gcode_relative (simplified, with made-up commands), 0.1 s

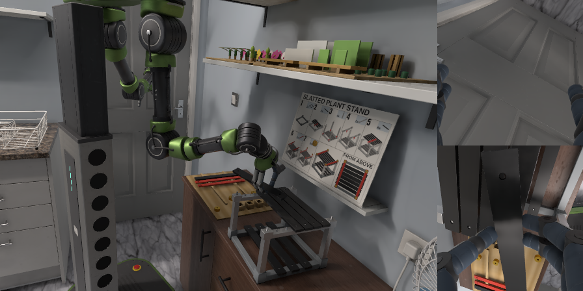R 314 -555 1034, 26 0 -97, -96 11 -26, 25, tips 0 -22 145, 12 20 146, -12 20 146. L 531 686 1111, 33 34 -88, -94 6 -33, 126, tips 0 75 145, 12 -74 147, -12 -74 147. Base. Camera -440 -1066 1471, 66 68 -32, 73 -67 8

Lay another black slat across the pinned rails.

T1 G91 G1 X-13.2 Y-19.1 Z-3.5 A-0.2 B-0.6 C-2.6 S9.9
